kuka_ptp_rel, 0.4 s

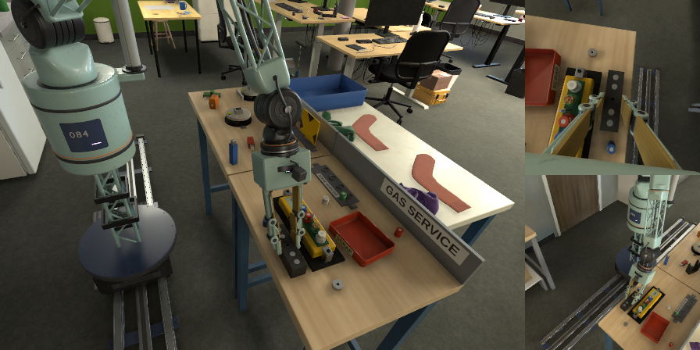R joints -37 54 100 -56 15 -89, 786 481 44, 36 0 -93, -1 -100 0, 40. Torso joints 290. Camera 1197 209 646, -71 33 -62, 38 92 5

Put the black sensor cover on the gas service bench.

PTP_REL {A1 0.00, A2 0.04, A3 0.02, A4 -0.22, A5 -0.02, A6 0.19}
GRIP(52.9)
